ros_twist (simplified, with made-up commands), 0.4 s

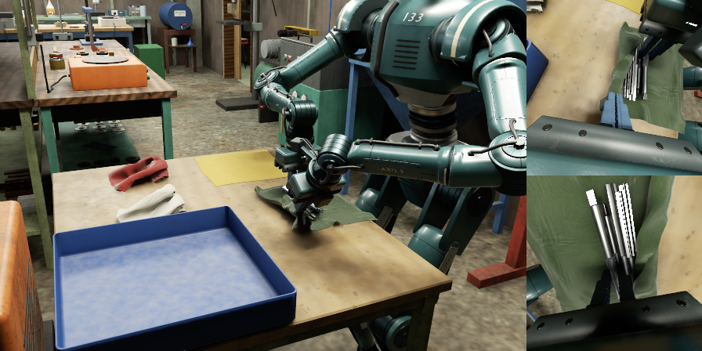R 346 -35 29, -1 -7 -100, 99 10 -2, 15. L 404 104 60, -1 -62 -79, -100 -5 5, 1. Base. Camera 873 958 518, -37 -85 -37, -92 40 2

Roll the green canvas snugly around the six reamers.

right_twist: {linear: {x: 0.000, y: 0.000, z: 0.000}, angular: {x: 0.00, y: 0.00, z: 0.00}}
right_gripper: {position: 0.000}
left_twist: {linear: {x: 0.000, y: 0.000, z: 0.000}, angular: {x: 0.00, y: 0.00, z: 0.00}}
left_gripper: {position: 0.000}
cmd_vel: {linear: {x: 0.000, y: 0.000}, angular: {z: 0.000}}
